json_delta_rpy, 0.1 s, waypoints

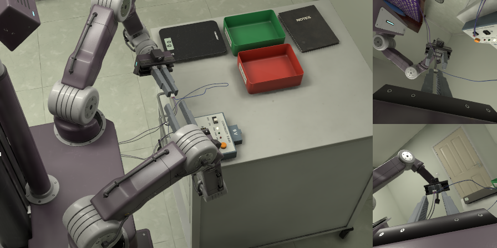R 336 193 827, -18 96 23, 93 24 -27, 38. L 335 236 850, 21 -98 0, 94 20 -26, 10. Camera 142 -792 2083, 13 59 -80, 97 -23 -1

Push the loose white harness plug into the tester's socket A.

{"right": {"position": {"x": -0.3, "y": 9.2, "z": 0.7}, "rotation": {"roll": 0.5, "pitch": 0.1, "yaw": 0.0}, "grip": 0.29}, "left": {"position": {"x": 0.5, "y": 1.0, "z": -0.5}, "rotation": {"roll": -0.4, "pitch": -0.1, "yaw": 0.0}, "grip": 0.00}}
